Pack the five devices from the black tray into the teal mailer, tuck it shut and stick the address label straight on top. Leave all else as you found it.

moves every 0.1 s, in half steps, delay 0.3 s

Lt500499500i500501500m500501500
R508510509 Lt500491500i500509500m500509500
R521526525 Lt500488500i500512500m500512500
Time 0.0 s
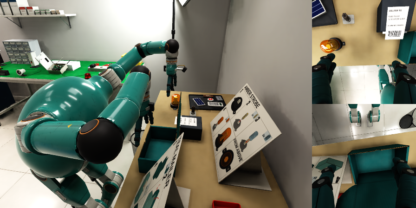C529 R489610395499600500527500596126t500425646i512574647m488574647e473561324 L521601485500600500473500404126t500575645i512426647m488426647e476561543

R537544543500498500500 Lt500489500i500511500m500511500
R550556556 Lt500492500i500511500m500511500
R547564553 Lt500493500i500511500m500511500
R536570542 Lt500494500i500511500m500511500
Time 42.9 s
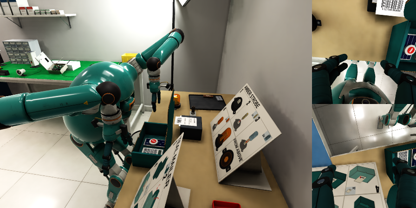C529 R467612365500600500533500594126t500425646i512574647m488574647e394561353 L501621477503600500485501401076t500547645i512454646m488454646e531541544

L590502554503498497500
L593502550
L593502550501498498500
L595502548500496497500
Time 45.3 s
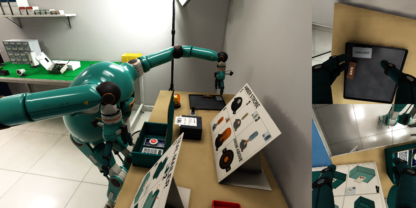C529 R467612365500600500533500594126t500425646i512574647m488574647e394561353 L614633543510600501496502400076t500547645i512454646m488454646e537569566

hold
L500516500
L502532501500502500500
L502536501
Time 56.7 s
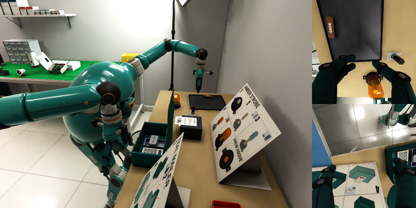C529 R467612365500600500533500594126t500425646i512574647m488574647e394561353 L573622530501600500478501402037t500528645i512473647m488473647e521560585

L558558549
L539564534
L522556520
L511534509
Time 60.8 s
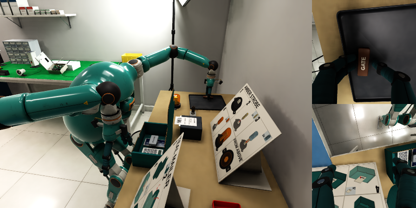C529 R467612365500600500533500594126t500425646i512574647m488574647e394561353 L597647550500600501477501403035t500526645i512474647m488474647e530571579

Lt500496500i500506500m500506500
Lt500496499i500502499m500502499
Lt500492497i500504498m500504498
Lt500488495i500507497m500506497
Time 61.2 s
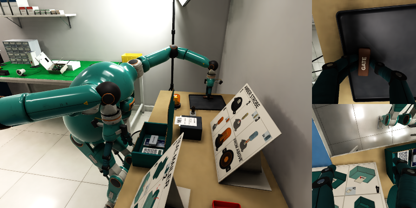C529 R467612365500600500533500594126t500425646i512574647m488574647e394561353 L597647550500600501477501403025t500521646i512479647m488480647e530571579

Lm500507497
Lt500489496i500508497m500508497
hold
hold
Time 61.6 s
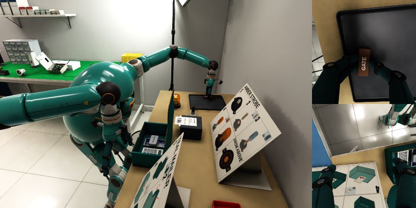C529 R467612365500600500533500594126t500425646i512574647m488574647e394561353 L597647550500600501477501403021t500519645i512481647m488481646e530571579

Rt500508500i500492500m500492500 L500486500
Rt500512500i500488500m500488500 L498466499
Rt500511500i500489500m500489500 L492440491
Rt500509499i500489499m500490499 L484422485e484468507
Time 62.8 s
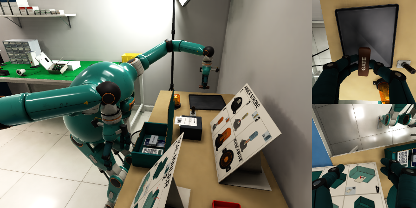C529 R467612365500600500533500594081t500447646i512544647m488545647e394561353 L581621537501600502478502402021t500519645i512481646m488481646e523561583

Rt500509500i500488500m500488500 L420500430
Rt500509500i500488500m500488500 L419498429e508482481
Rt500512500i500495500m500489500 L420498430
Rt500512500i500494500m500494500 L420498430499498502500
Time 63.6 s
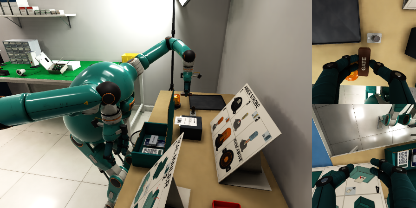C529 R467612365500600500533500594034t500470646i512522647m488521647e394561353 L546620507501600502480502402021t500519645i512481646m488481646e524556579

Rt500506499i500496499m500496499 L422498432e521470430
Rt500511497i500492498m500493498 L422498432499498502500e519470423
Rt500501500i500499500m500501500 L420498430e515470414
Rt500499501i500503501m500504501 L423498427e510472405
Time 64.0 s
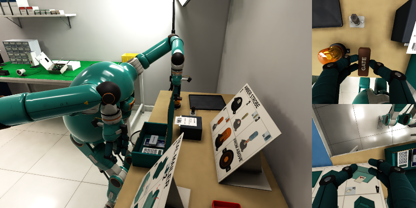C529 R467612365500600500533500594022t500478645i512518646m488517646e394561353 L526619490501600502480502402021t500519645i512481646m488481646e530549563

L428500424e506476397
L437500418e499478393
L445502412
L455504407
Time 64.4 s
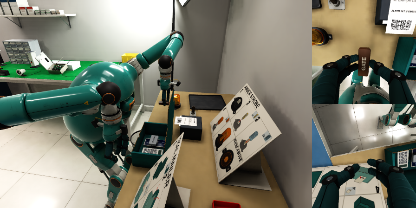C529 R467612365500600500533500594019t500481645i512517646m488517646e394561353 L510619476500600502480502402021t500519645i512481646m488481646e533544547

L468504402500498500500
L476506399e479504398
L482508395e474508405
L485508395497500500500
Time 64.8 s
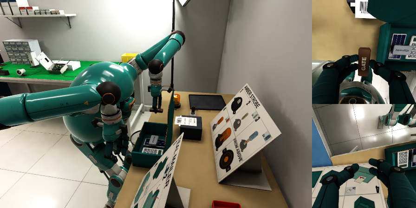C529 R467612365500600500533500594022t500480645i512519647m488519647e394561353 L499620456500600502481502402021t500519645i512481646m488481646e531540523

L486508396
L489506396
L489506396498500499500
L488506400
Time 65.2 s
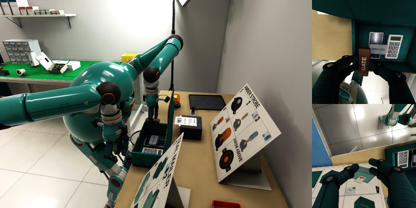C529 R467612365500600500533500594022t500480645i512519647m488519647e394561353 L494622433500600502481502402021t500519645i512481646m488481646e526543501

L488506416
L492504437
L496502466
hold
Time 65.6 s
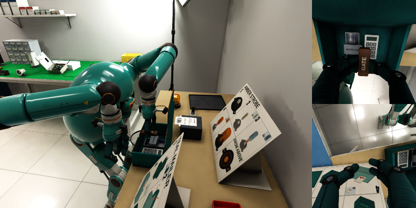C529 R467612365500600500533500594022t500480645i512519647m488519647e394561353 L491623411500600502482502402021t500519645i512481646m488481646e517550482

hold
L502500501498498499500
hold
hold
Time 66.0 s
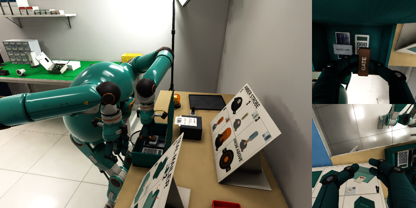C529 R467612365500600500533500594022t500480645i512519647m488519647e394561353 L490624405500600502481502402021t500519645i512481646m488481646e512554475

L503518503
L506538502
L507558503e506522492
L507570503500502500500e506526492
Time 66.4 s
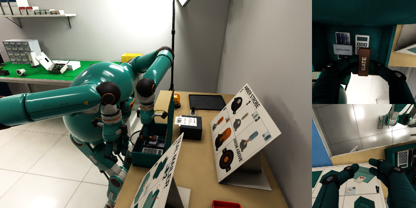C529 R467612365500600500533500594022t500480645i512519647m488519647e394561353 L491625405500600501482501402021t500519645i512481646m488481646e513554475

L503560503
L502544501
L500532500
L500524500t500492497i500506498m500506498
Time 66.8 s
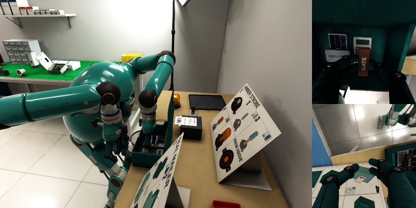C529 R467612365500600500533500594022t500480645i512519647m488519647e394561353 L492638406500600501481501402021t500519645i512481646m488481646e514560474

L500514500t500497499i500502499m500502499
Lt500501500i500499500m500499500
Lt500502500i500498500m500498500
Lt500503500i500497500m500497500
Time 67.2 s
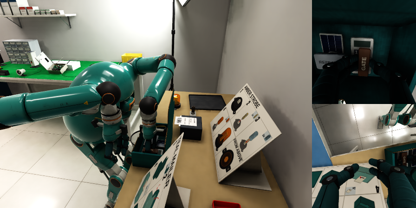C529 R467612365500600500533500594022t500480645i512519647m488519647e394561353 L492644406500600501481501402021t500519645i512481646m488481646e514562473

hold
hold
Lt500501500
hold
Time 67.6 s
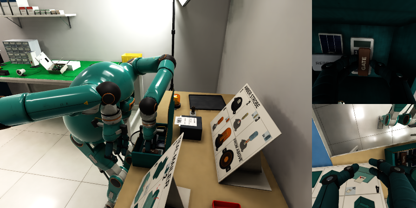C529 R467612365500600500533500594022t500480645i512519647m488519647e394561353 L492644406500600501481501402027t500522645i512478646m488478646e514563473

hold
hold
hold
hold
hold
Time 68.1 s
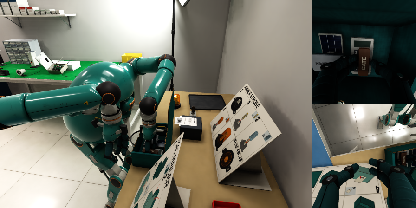C529 R467612365500600500533500594022t500480645i512519647m488519647e394561353 L492644406500600501481501402029t500523645i512477646m488477646e515563473

L500478500
L500452500t500497500i500504500m500503500
L494426501t500498500i500501500m500501500
L486412501t500494498i500504499m500504499
L465418505t500499500i500501500m500500501
L444434509t500496499i500503499m500503499
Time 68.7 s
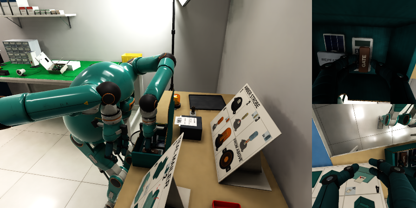C529 R467612365500600500533500594022t500480645i512519647m488519647e394561353 L492639406500600501481501402028t500523645i512478646m488477646e514560474

L440454511t500501502i500501501m500501501
L451472509t500499500i500501500m500502500
L473486504t500502501i500500501
hold
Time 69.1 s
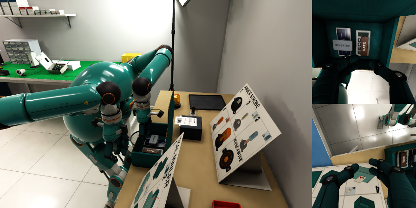C529 R467612365500600500533500594022t500480645i512519647m488519647e394561353 L485622407500600501481501402022t500519644i512480646m488479646e511550476

hold
L500502500
hold
B498497501
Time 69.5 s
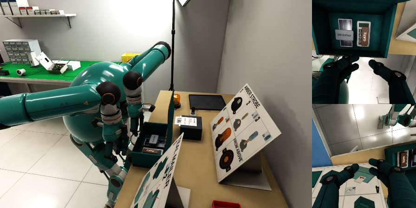C529 R467612365500600500533500594022t500480645i512519647m488519647e394561353 L478618408500600501481501402022t500520645i512481647m488481646e508548476

L500500500 B494493503
B490488505
B487483507
B483478508
B480474510
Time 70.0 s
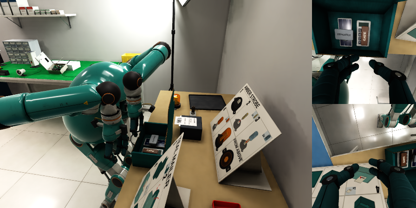C529 R467612364500600500532500595022t500480645i512519647m488519647e393561352 L478618408500600501482501402022t500520645i512481647m488481646e507548475

B477471511
B475468512
B474466513
B473465514
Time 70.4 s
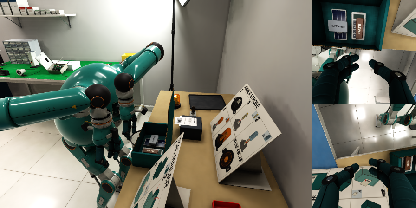C529 R460612359500600500530500595022t500480645i512519647m488519647e387561345 L470618403500600501484501401022t500520645i512481647m488481646e497548471

B472464515
B471463515
B472464514
B473465513
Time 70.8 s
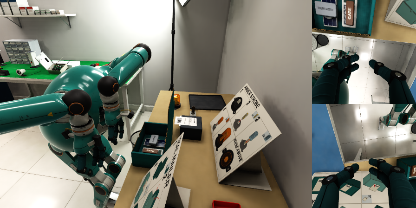C529 R447612349500600500526500597022t500480645i512519647m488519647e374561330 L455618393500600501489501401022t500520645i512481647m488481646e478548462

B475468513
B476470512
B479473511
B482477509
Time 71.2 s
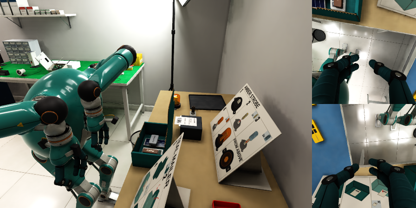C529 R437612340500600500522500598022t500480645i512519647m488519647e366561321 L443618385500600501493502400022t500520645i512481647m488481646e466548455

B485481507
B489486505
B493490504
B497496502
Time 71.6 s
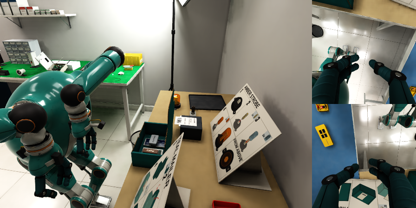C529 R429612333500600500519500598022t500480645i512519647m488519647e359561310 L434618377500600502496502400022t500520645i512481647m488481646e454548448

hold
hold
hold
hold
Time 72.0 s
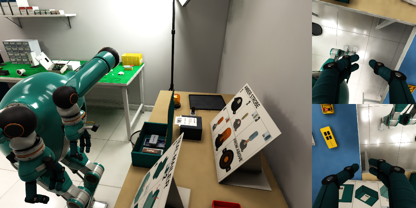C529 R426612329500600500517500598022t500480645i512519647m488519647e356561307 L430618374500600502497502400022t500520645i512481647m488481646e449548446

R517490514503512503500 L516490513497510497500
R540478533508524506500 L536478532494524495500
R565466553512538507500 L560466553491536492500
R581456565515550510500 L575458566488546490500
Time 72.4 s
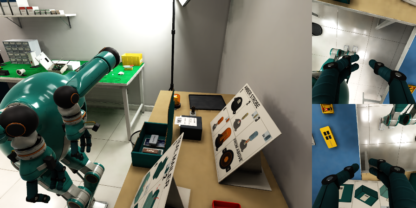C529 R427612330500600500517500598022t500480645i512519647m488519647e357561307 L431618375500600501497501400022t500520645i512481647m488481646e450548446

R589450574518556512500 L582452574486554489500
R592450577518558512500 L585448576486556489500
R592448577518560512500e619504524 L588448579486556489500
R592450577518560512500 L588448579484556487500
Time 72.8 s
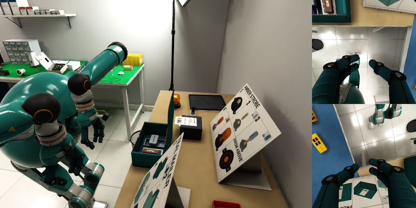C529 R440605340495599510544493590022t500480646i512519647m488519647e377564303 L443611385505600493471495404022t500520645i512481647m488481646e458544461

R592450577518558512500 L586450578484556487500e521520620
R592450577518558512500 L588450576486558489500e512524613
R592448577517560511500 L589448577486558489500
R591450576517560511500 L589448577486556486500
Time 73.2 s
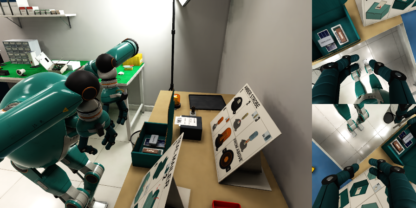C529 R460593358493596526579489560022t500480646i512519647m488519647e405565308 L462599401508597478434489426022t500520645i512481647m488481646e468545489

R589450577520560511500 L588450576486556486500
R592452574518556509500 L589450574484558487500
R597464555514546509500e554476567 L591448576484558487500
R598480535511532506500e550480569 L590452570487554487500
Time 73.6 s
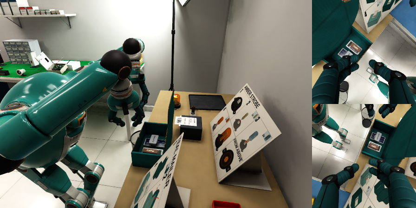C529 R481582375499592540598493519022t500480646i512519647m488519647e424562320 L482587418505593464408490462022t500520645i512481647m488481646e469552512

R584496514506516502500 L593466547490542490500
R565506499 L596484521492528494500
R536508493 L581498501498516496500
R511502496 L558504488
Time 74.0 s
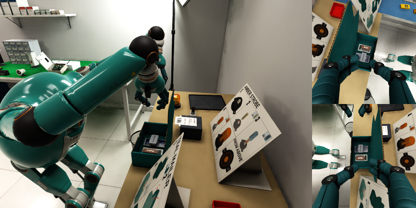C529 R504574388508587549598501483022t500480646i512519647m488519647e439557338 L504575436494588452400498508022t500520645i512481647m488481646e470558518

L530504488
hold
hold
hold
